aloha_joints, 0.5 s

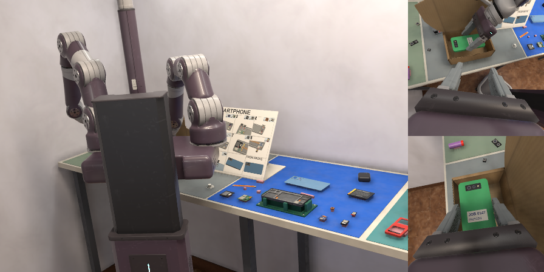R joints -29 29 53 73 -61 -21 -144, 469 122 98, 32 55 -77, 86 -52 -1, 71. L joints 44 11 28 127 -112 -49 -162, 335 238 221, 41 -59 -70, -82 -57 0, 60. Torso joints 806. Base. Camera -1385 -420 716, 95 16 -28, 14 -99 -10
[0.773, 0.197, 0.491, 2.218, -1.947, -0.859, -2.831, 0.64, -0.510, 0.514, 0.918, 1.279, -1.060, -0.373, -2.521, 0.76, 0.806, 0.000, 0.000, 0.000]

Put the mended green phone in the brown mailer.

[0.773, 0.197, 0.492, 2.219, -1.947, -0.859, -2.832, 0.64, -0.478, 0.664, 1.004, 1.102, -0.976, -0.416, -2.643, 0.59, 0.806, 0.000, 0.000, 0.000]
